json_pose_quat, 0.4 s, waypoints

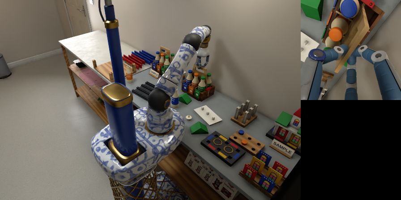R 610 204 215, -1 0 -100, 100 -1 -1, 2, tips 0 -14 146, 6 4 145, -4 4 145. Base. Camera -471 -646 947, 47 64 -60, 79 -62 -4
{"arm": {"position": [0.610, 0.204, 0.215], "rotation": [0.006, -0.709, -0.705, 0.004], "gripper": 0.002, "thumb": [0.000, -0.014, 0.146], "index": [0.006, 0.004, 0.145], "middle": [-0.004, 0.004, 0.145]}, "base": [0.000, 0.000, 0.000]}

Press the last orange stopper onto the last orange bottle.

{"arm": {"position": [0.610, 0.204, 0.220], "gripper": 0.056, "thumb": [0.000, 0.027, 0.113], "index": [-0.034, -0.020, 0.093], "middle": [0.036, -0.021, 0.091]}}
